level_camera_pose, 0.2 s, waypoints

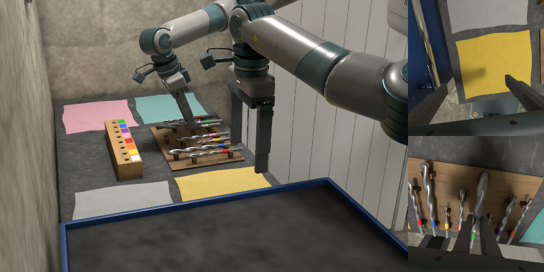R -41 519 1242, 33 94 10, -29 0 96, 16. L 87 423 862, 0 100 0, -29 0 96, 128. Camera 1378, 0 41 91, 100 1 0
R490630560533594510471500596016 L522606465500600500471500596128

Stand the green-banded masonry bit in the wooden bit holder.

R483618558521597507471500596000
